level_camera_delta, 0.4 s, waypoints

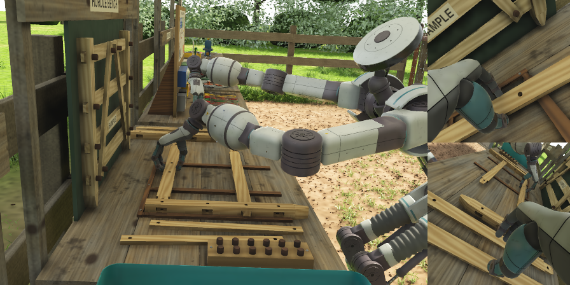R -59 472 2122, 1 100 0, 3 0 -100, 54, tips 22 20 153, 30 95 155, 5 95 155. L -139 556 1505, -2 100 1, 100 2 1, 39, tips 21 -28 153, 30 -86 155, 6 -87 155. Base. Camera 588, 1 29 96, 100 -5 0

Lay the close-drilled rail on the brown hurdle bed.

R500500500500500500501t500500500i500500500m500500500 L500499494500500500484t501481496i500513497m500507498 B500500500
